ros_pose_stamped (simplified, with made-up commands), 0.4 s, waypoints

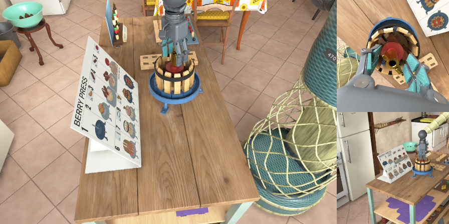R 667 -251 204, -1 0 -100, 39 -92 0, 67. Base. Camera 909 414 726, -19 -61 -77, -95 32 -1
pose: {position: {x: 0.6669, y: -0.2509, z: 0.2039}, orientation: {x: -0.980, y: -0.197, z: 0.003, w: 0.001}}
gripper: {position: 0.0675}
base: {forward: 0.0000, left: 0.0000, turn_left: 0.000}

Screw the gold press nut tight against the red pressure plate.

pose: {position: {x: 0.6671, y: -0.2504, z: 0.2035}, orientation: {x: -0.964, y: -0.264, z: 0.002, w: 0.001}}
gripper: {position: 0.0168}
base: {forward: 0.0000, left: 0.0000, turn_left: 0.001}
